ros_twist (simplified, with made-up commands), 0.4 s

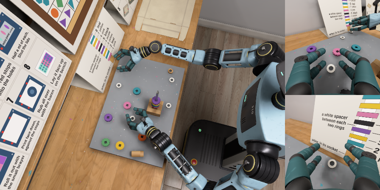R 749 -183 78, 80 47 -37, 50 -86 0, 60, tips 19 -38 131, 19 38 131, -19 38 131, -19 -38 131. L 592 85 84, 77 -51 -38, -55 -84 1, 33, tips 19 25 131, 19 -25 131, -19 -25 131, -19 25 131. Base. Camera 463 433 1264, 9 -37 -93, -97 -26 1

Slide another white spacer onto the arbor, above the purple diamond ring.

right_twist: {linear: {x: 0.000, y: 0.000, z: 0.000}, angular: {x: 0.00, y: 0.00, z: 0.00}}
right_gripper: {position: 0.060}
right_thumb: {thumb_x: 0.000, thumb_y: 0.000, thumb_z: 0.000}
right_index: {index_x: 0.000, index_y: 0.000, index_z: 0.000}
right_middle: {middle_x: 0.000, middle_y: 0.000, middle_z: 0.000}
right_ring: {ring_x: 0.000, ring_y: 0.000, ring_z: 0.000}
left_twist: {linear: {x: 0.000, y: 0.001, z: -0.003}, angular: {x: -0.01, y: -0.01, z: 0.02}}
left_gripper: {position: 0.033}
left_thumb: {thumb_x: 0.000, thumb_y: 0.000, thumb_z: 0.000}
left_index: {index_x: 0.000, index_y: 0.000, index_z: 0.000}
left_middle: {middle_x: 0.000, middle_y: 0.000, middle_z: 0.000}
left_ring: {ring_x: 0.000, ring_y: 0.000, ring_z: 0.000}
cmd_vel: {linear: {x: 0.000, y: 0.000}, angular: {z: 0.000}}
